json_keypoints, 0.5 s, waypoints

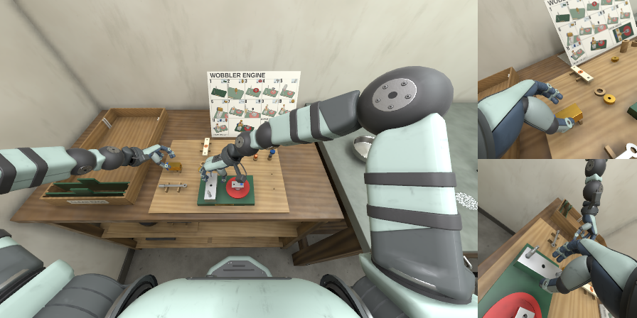R 411 88 104, -11 8 -99, 16 99 6, 45, tips 12 10 104, 20 68 105, 5 68 105, -8 33 53. L 509 278 81, 0 -52 -86, -100 0 0, 39, tips 13 -13 104, 20 -65 105, 6 -66 105, -8 -34 56. Base. Head 0 53. Camera 129 3 595, 60 0 -80, 0 -100 0
{"right": {"points": [424.2, 79.1, 223.0, 405.9, 56.2, 102.2, 416.2, 120.3, 106.0], "thumb": [12.3, 10.2, 104.5], "index": [20.1, 67.9, 105.3], "middle": [5.3, 67.9, 105.4], "ring": [-8.1, 33.4, 53.4]}, "left": {"points": [509.4, 339.9, 183.6, 479.4, 277.7, 81.0, 538.8, 277.8, 80.8], "thumb": [12.9, -13.3, 104.3], "index": [19.7, -65.1, 105.2], "middle": [5.6, -65.6, 104.9], "ring": [-8.3, -33.8, 55.5]}, "base": [0.0, 0.0, 0.000], "head": [-0.001, 0.919]}

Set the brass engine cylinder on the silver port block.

{"right": {"points": [458.1, -44.3, 241.4, 405.2, -27.3, 130.4, 444.2, 22.8, 137.8], "thumb": [12.5, 10.3, 104.5], "index": [20.2, 67.5, 105.3], "middle": [5.2, 68.6, 105.4], "ring": [-8.2, 33.6, 55.0]}, "left": {"points": [509.3, 339.4, 183.8, 479.1, 277.3, 81.2, 538.8, 277.3, 81.0], "thumb": [13.0, -13.7, 104.4], "index": [19.9, -65.1, 105.3], "middle": [5.6, -65.8, 105.0], "ring": [-8.3, -34.5, 55.5]}}
